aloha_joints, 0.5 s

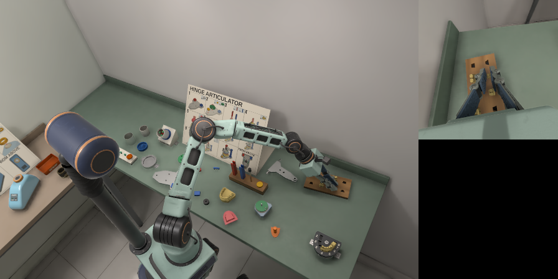R joints -29 62 -63 90 40 32 31, 641 -245 44, 25 -55 -80, -91 -42 0, 13. Torso joints 286. Base. Camera -72 -551 1191, 36 58 -73, 72 -67 -18
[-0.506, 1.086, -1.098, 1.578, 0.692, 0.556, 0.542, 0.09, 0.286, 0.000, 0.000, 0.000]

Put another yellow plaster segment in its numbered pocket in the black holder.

[-0.515, 1.053, -1.115, 1.584, 0.674, 0.574, 0.529, 0.06, 0.286, 0.000, 0.000, 0.000]
